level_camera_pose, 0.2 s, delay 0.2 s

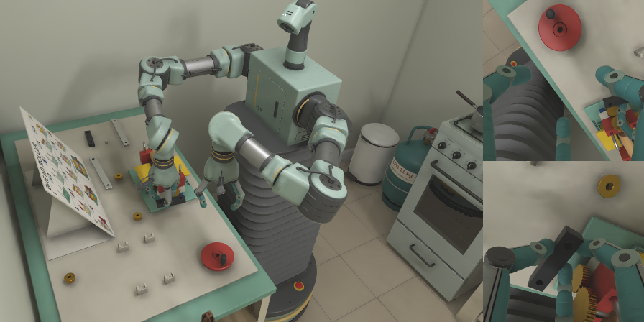R -154 938 931, 0 100 0, -38 0 92, 26, tips 0 -19 147, 17 14 148, -18 12 147. L 15 805 819, 0 100 0, -87 0 -50, 78, tips 0 47 146, 40 -24 147, -41 -23 147. Base. Camera 1847, 6 63 77, 100 -9 0
R461735483500600500462500592026t500500500i500500500m500500500 L504701455500600500413500450078t500500500i500500500m500500500 B500500500

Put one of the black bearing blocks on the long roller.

R461717483500600500462500592012t500514493i496493498m507488495 Lm499500500
